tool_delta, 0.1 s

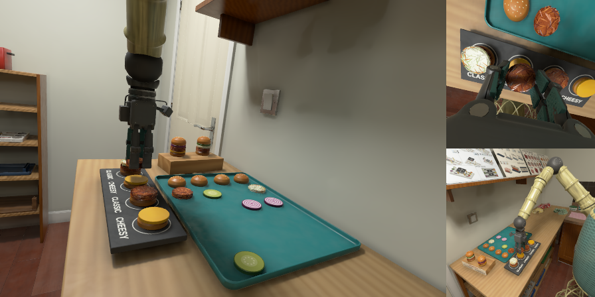R -194 180 594, 1 100 0, 48 0 -88, 52. Base. Camera 285, 3 21 98, 99 -14 0

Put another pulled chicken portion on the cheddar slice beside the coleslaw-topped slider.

R497499503500500500498 B500500500
